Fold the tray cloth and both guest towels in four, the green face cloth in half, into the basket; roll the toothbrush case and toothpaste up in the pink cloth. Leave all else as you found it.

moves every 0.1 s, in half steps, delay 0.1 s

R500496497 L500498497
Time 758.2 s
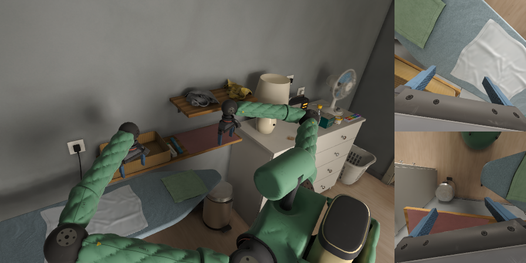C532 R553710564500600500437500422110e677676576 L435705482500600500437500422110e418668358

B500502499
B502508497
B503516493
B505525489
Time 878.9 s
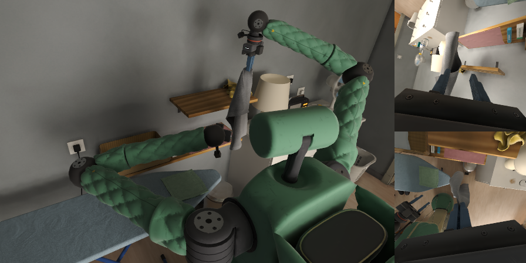C532 R568596545498600506565497576003e684587516 L539658502525545586404499528046e407662429

R500496497497526500500 L527502498506486499500
R501494496497526500500 L528500500506486499500
R499496494498526499500 L527502501506488499500
R498498496498526499500 L526502500506488499500e539506538
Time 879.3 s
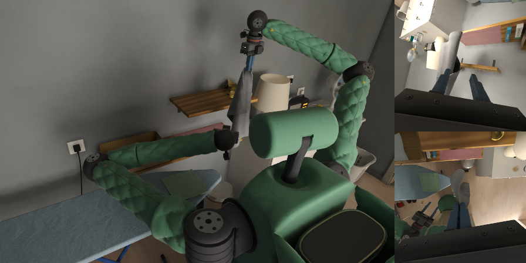C532 R568596546498600504578499562003e684586515 L545659503516541590402499519046e415664440

R497498495497524500500 L524502499507486498500e539504538
R497496495499524502500 L526502500507486498500
R499496494500526500500 L527502501506486499500
R499496494498526499500e490490500 L526502500506488499500
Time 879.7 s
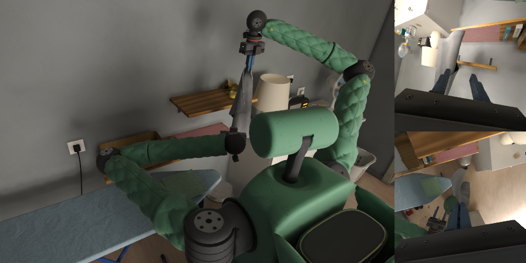C532 R568597546499600503588500547003e683585515 L550660504508537593400499509046e424665449

R498496496497526500500 L526502500506488499500
R498494496497524500500 L524502499506488499500
R498496496498520499500 L522500497506490499500
R498498496498518499500 L520500498506490499500
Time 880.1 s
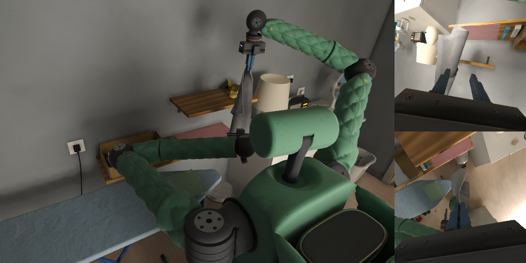C532 R568596546500600501596500527003e683582514 L557661504498532595400499499046e436666460

R498496496500516500500 L514500498503492500500
R499496494500512500500 L510498497503494500500
L505498497
R498496496500502500500
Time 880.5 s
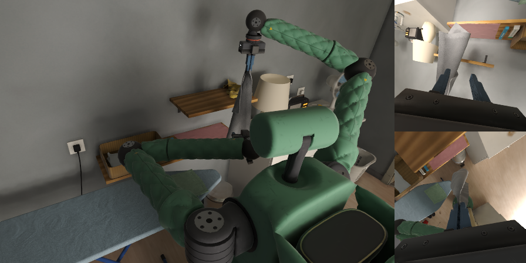C532 R568597546500600500598500518003e683582513 L559662505494530595400500493046e441666463

hold
R498496496
hold
hold
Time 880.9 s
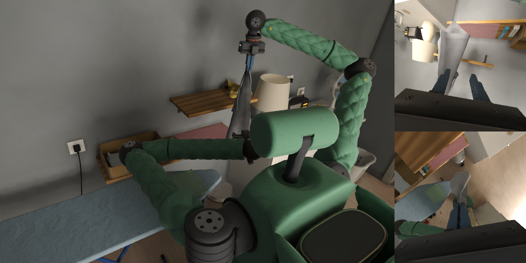C532 R568596545500600500598500517003e682582513 L560662505493530595400500493046e441666463

L501496496
hold
hold
hold
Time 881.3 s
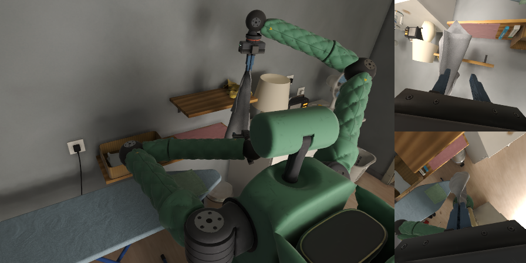C532 R568596546500600500598500517003e682582513 L560662505493530595400500493046e441666463

hold
hold
hold
hold
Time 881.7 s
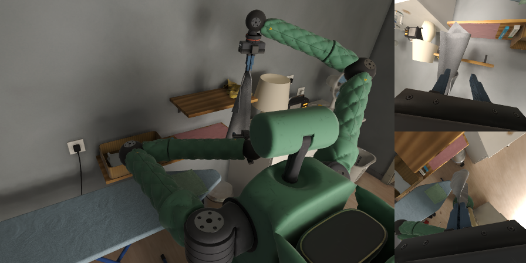C532 R568596545500600500598500518003e682582513 L560662505493530595400500493046e441666463

hold
hold
hold
hold
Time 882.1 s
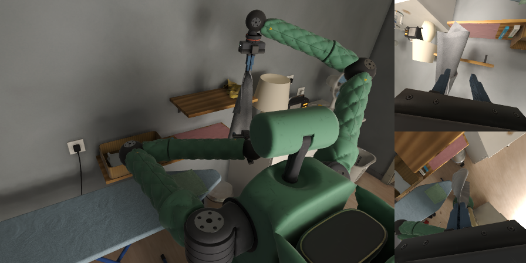C532 R568596546500600500598500518003e682582513 L560662505493530595400500493046e441666463

hold
hold
hold
hold
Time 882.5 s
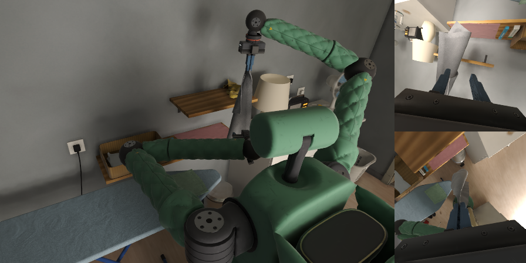C532 R568596546500600500598500518003e682582513 L560662505493530595400500493046e441666463

hold
hold
hold
hold
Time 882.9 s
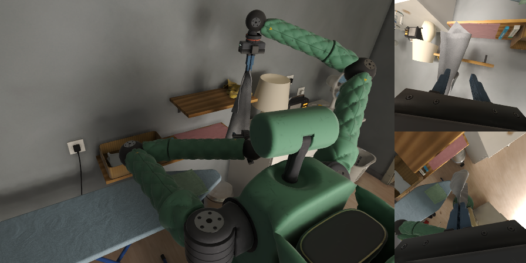C532 R568596546500600500598500518003e682582513 L560662505493530595400500493046e441666463

hold
hold
hold
hold
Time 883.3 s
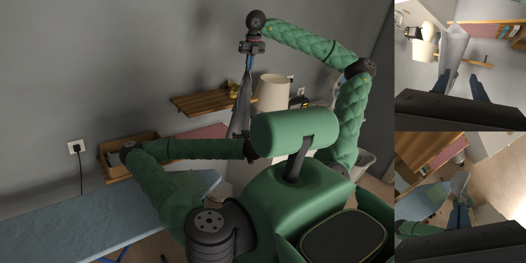C532 R568596546500600500598500518003e682582513 L560662505493530595400500493046e441666463

hold
hold
hold
hold
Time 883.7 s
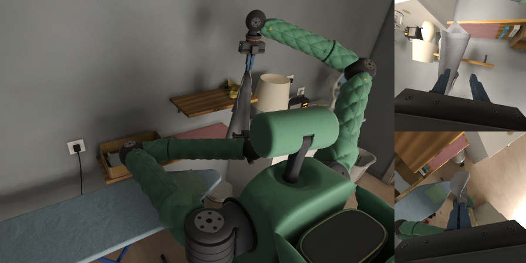C532 R568596546500600500598500518003e682582513 L560662505493530595400500493046e441666463

hold
hold
hold
hold
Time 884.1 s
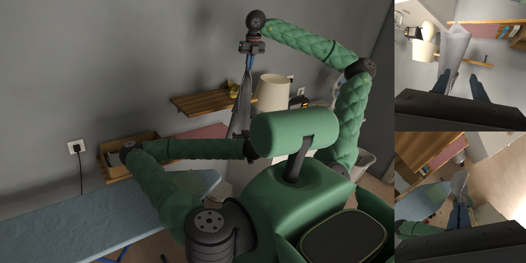C532 R568596546500600500598500518003e682582513 L560662505493530595400500493046e441666463

hold
hold
hold
hold
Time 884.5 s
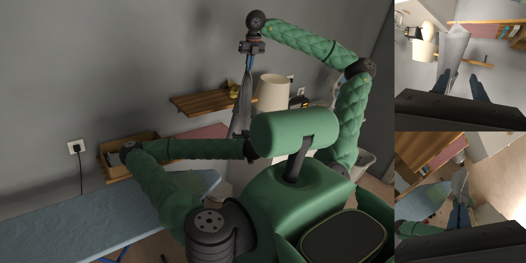C532 R568596546500600500598500518003e682582513 L560662505493530595400500493046e441666463

hold
hold
hold
hold
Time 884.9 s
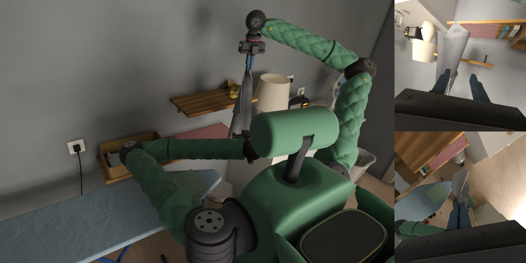C532 R568596546500600500598500518003e682582513 L560662505493530595400500493046e441666463

hold
hold
hold
hold
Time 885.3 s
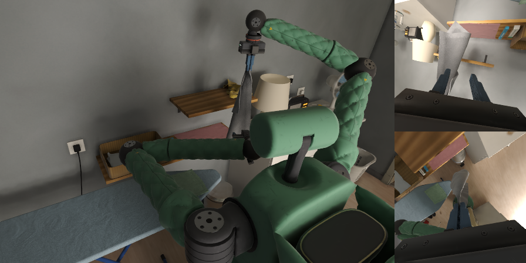C532 R568596546500600500598500518003e682582513 L560662505493530595400500493046e441666463

hold
hold
hold
hold
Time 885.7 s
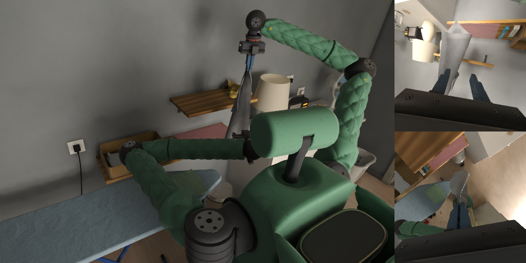C532 R568596546500600500598500518003e682582513 L560662505493530595400500493046e441666463

hold
hold
hold
hold
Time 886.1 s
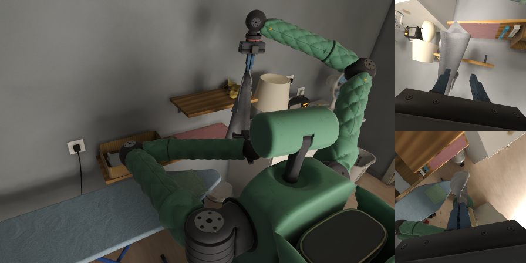C532 R568596546500600500598500518003e682582513 L560662505493530595400500493046e441666463

hold
hold
hold
hold
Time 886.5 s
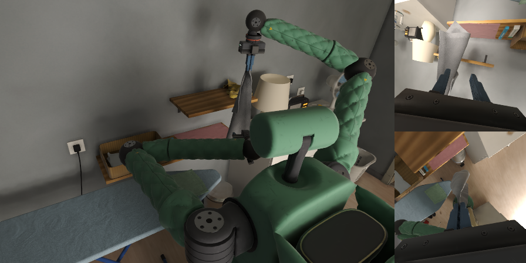C532 R568596546500600500598500518003e682582513 L560662505493530595400500493046e441666463

hold
hold
hold
hold
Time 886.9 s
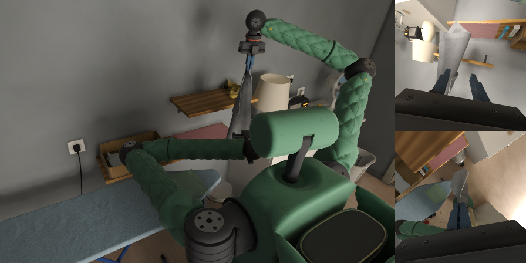C532 R568596546500600500598500518003e682582513 L560662505493530595400500493046e441666463

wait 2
L499494502
L499488507500498500497
L500480516500494503500e508484506
L504474524500492503500e514478511
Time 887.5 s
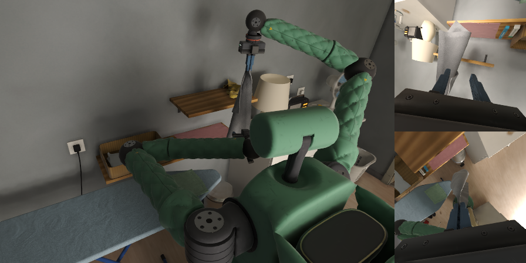C532 R568596545500600500598500518003e682582513 L560661506493530595400500493046e441666463

L505468529500492503500e514480511
L502464532500490503500e511480512
L501462537500490503500e518476512
L503464535500490503497
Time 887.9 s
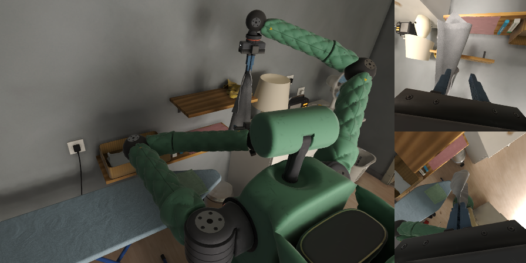C532 R568596546500600500598500517003e683582513 L561654514485530594401497485043e447658467

L503462535503490502500
L503462535503490502500
L503466535500490503500
L501468534500490503500
